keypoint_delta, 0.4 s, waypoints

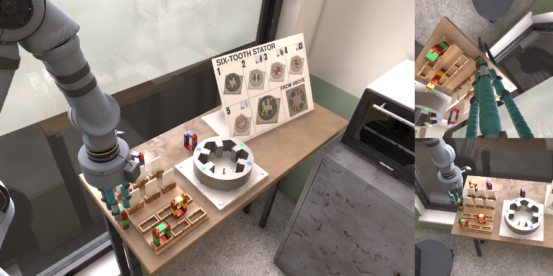R -183 648 442, 0 100 1, -76 1 -65, 30. Base. Camera 727, 4 67 74, 100 -6 0

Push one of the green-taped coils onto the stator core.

R500500500490500490511500508 B500500500
